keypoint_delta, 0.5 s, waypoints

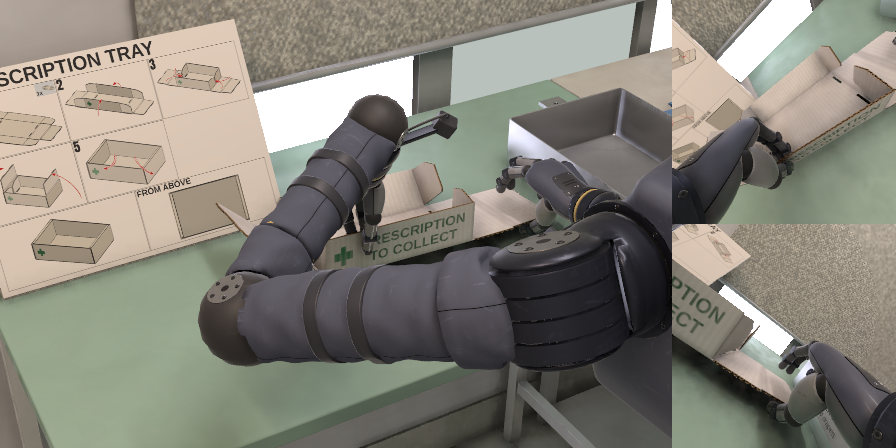R 251 846 1363, -33 74 58, -36 -67 65, 52, tips 15 13 124, 23 80 125, 6 80 125, -10 40 66, -22 39 60. L 26 812 1220, 8 98 -16, 41 -18 -89, 0, tips 15 -39 123, 23 -52 125, 7 -53 124, -10 -42 56, -22 -42 51. Base. Camera 882, -1 54 84, 100 1 0

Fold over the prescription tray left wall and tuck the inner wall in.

R500497499498497504501503498t500500500i500500500m500500500l500500500 L513526471482507537482500538t502482493i498509496m499506497r500500500l501500500 B500500500
